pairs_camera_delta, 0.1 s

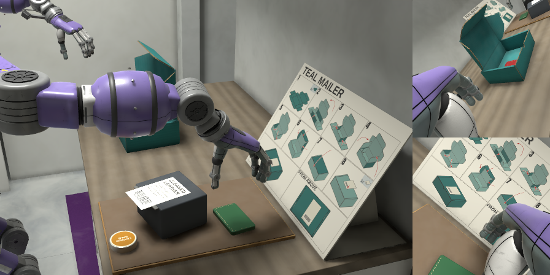R 63 83 1008, 0 89 45, 90 -19 38, 82, tips 15 -2 125, 21 95 125, 4 95 125, -12 95 122. L -444 -282 1644, 18 92 35, -88 0 47, 79, tips 15 0 124, 21 -94 125, 4 -94 125, -12 -95 121. Base. Camera 633, 0 -90 -44

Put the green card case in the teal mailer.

R: position x=+0 y=+1 z=-1 rotation rx=-0.5 ry=+0.6 rz=-0.2 grip=+1 thumb thumb_x=+0 thumb_y=-1 thumb_z=+0 middle middle_x=+0 middle_y=-1 middle_z=+0 ring ring_x=+0 ring_y=+0 ring_z=+0 | L: position x=+0 y=+0 z=+0 grip=+1 thumb thumb_x=+0 thumb_y=+0 thumb_z=+0 index index_x=+0 index_y=+0 index_z=+1 middle middle_x=+0 middle_y=+1 middle_z=+0 ring ring_x=+0 ring_y=+0 ring_z=+0 | base forward=+0 left=+0 turn_left=+0.0
